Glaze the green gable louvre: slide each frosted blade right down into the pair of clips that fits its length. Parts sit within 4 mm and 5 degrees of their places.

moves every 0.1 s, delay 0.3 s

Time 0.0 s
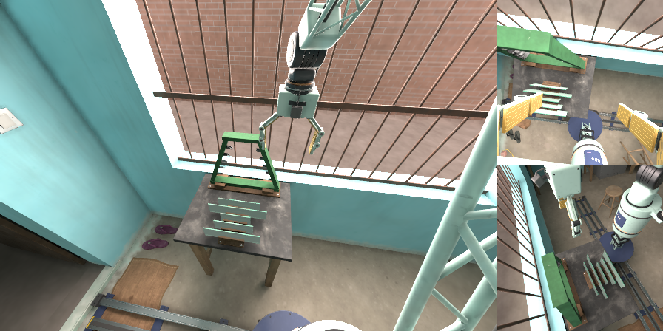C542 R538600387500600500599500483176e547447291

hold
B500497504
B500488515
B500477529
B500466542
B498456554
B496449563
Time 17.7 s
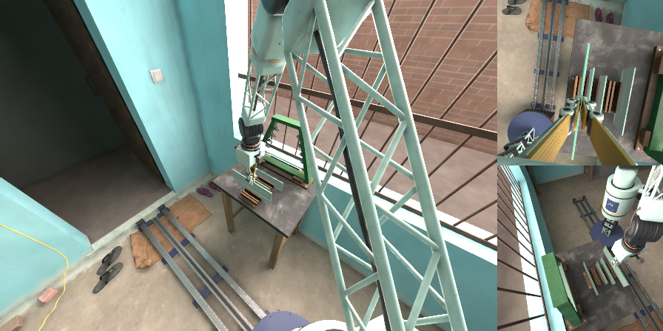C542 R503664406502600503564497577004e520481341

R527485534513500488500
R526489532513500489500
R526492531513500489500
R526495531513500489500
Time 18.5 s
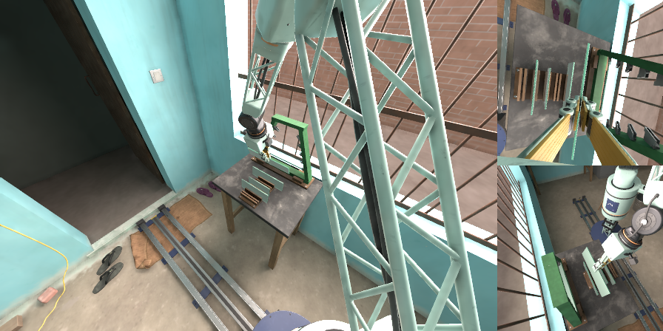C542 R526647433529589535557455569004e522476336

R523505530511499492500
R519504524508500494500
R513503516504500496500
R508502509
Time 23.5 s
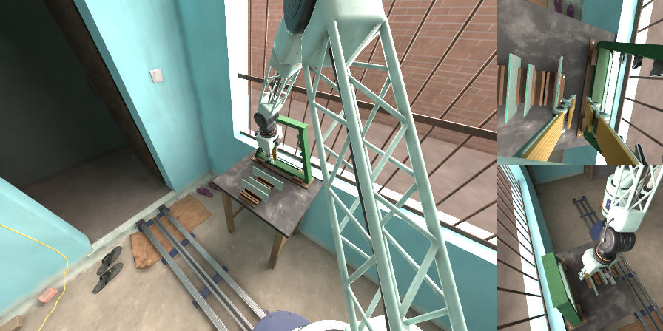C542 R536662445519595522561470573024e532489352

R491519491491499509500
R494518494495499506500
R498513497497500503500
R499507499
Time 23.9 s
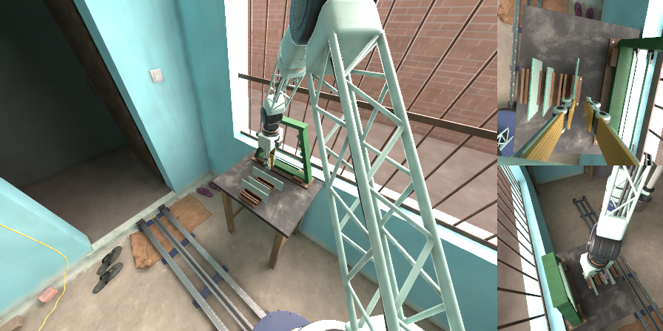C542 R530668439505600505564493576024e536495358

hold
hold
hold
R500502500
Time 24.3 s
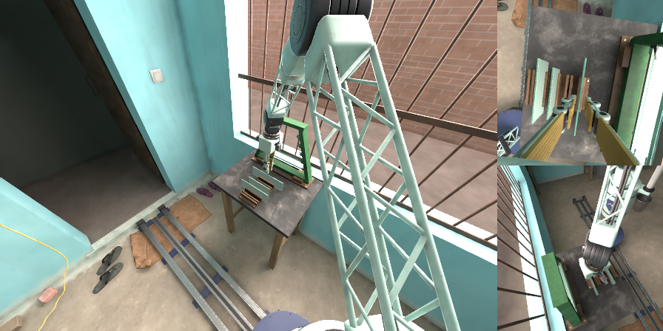C542 R529674437501600500564500577024e537500362

R500509500
R500517500
R500524500
R500527500
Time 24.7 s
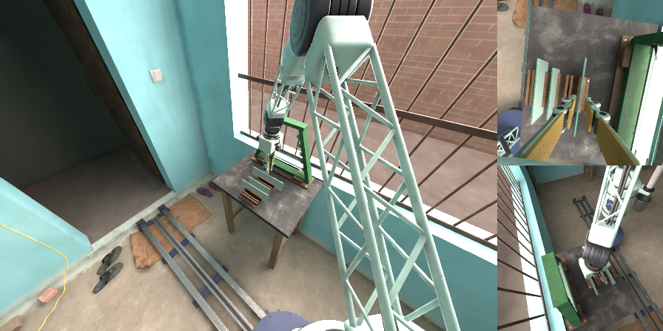C542 R529674437500600500564500577024e538500362

R500521500
R500513500
hold
R500502500
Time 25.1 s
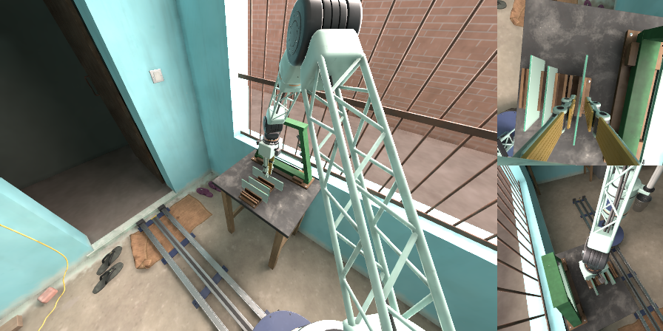C542 R529684437500600499564500577024e537506366

hold
R500500500501500500476
hold
hold
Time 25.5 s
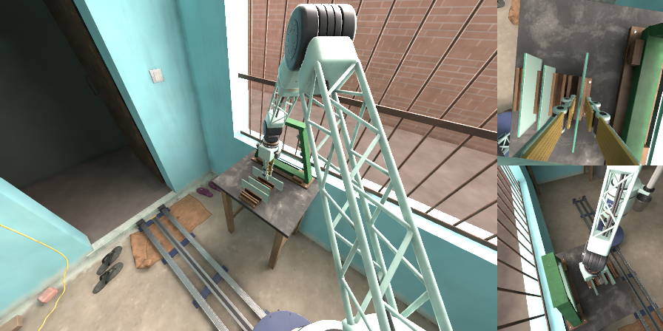C542 R529688437500600500564500577024e537508368

R500500500
hold
hold
R500498500
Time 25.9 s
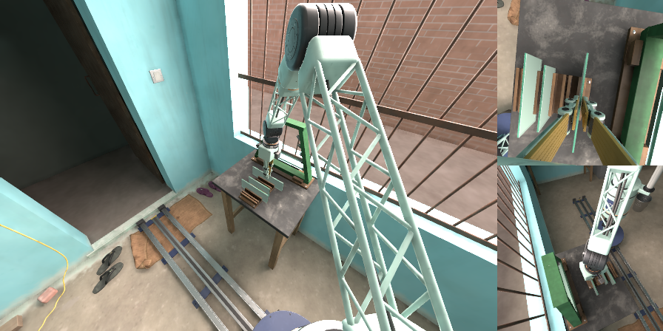C542 R529688437500600501564500577004e537508368

R500492500
R500482500
R500469500
R500460500
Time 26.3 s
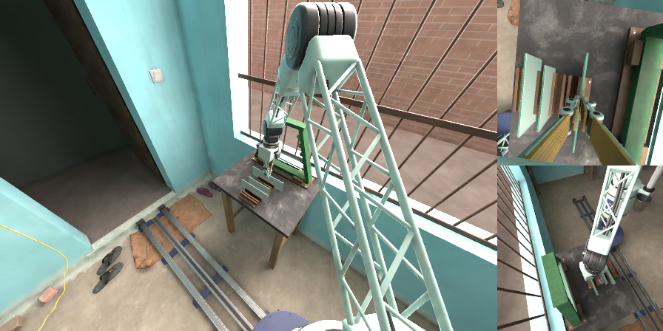C542 R529687437500600500564500577004e537508367

R502453501501500499500
R503451504503500497500
R505452506507500493500
R507457509511501490500
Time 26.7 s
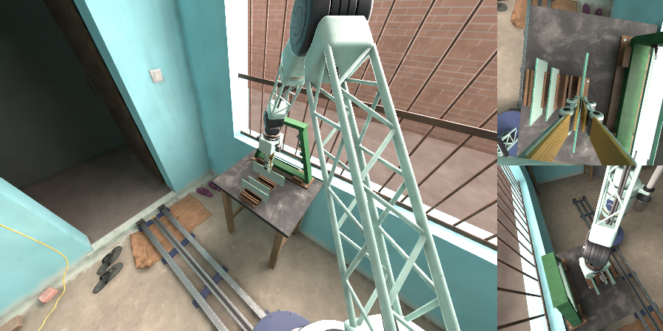C542 R529673438500600501564499577004e538500362

R509464511513500488500
R510471512513500487500
R509478512512500488500
R508482512512500489500
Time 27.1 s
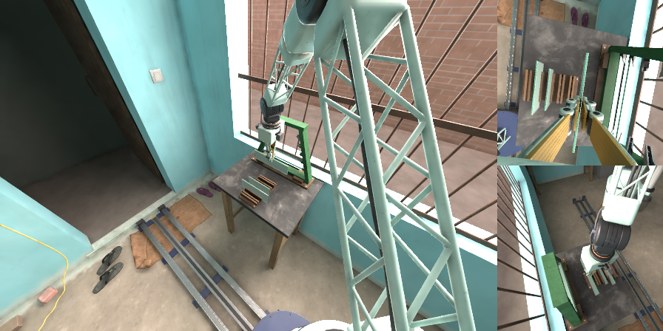C542 R532653441510598514563482575004e536486349

R509486512511501489500
R509488512511501490500
R509490512511500490500
R509490512512500490500
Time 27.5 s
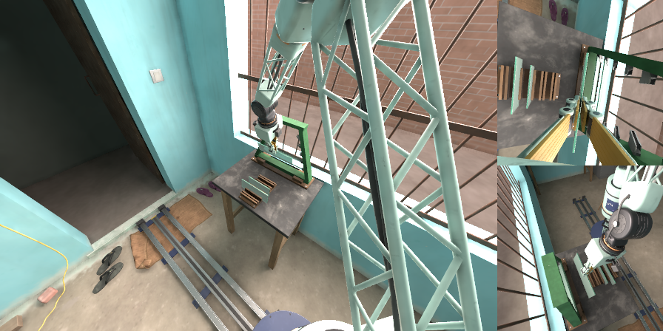C542 R536643446526591532559459570004e531479341

R509491513512500490500
R509493513511500491500
R508494511508500492500
R507494509505500495500
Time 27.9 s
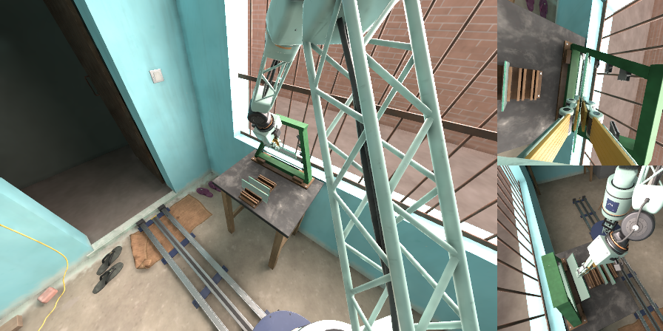C542 R541638451538580546552440561004e527478340

R505495507503500497500
hold
R501499501
hold
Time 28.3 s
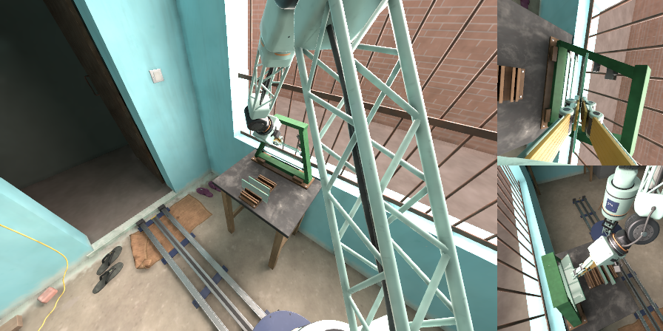C542 R544636455545571554546430555004e524481342

hold
R502504503
R504508506501500500500
R505509507
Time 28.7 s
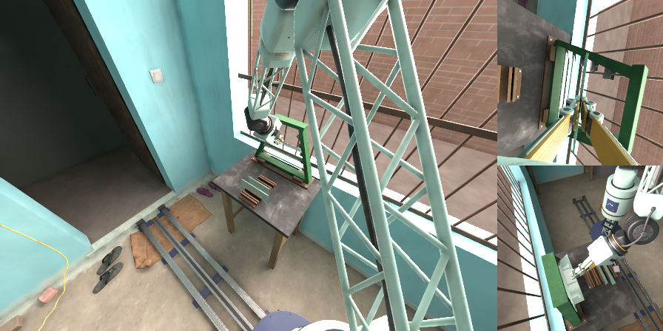C542 R544635456545571554545429554004e524481342

R504508505
R504509505
R505511506
R506511507
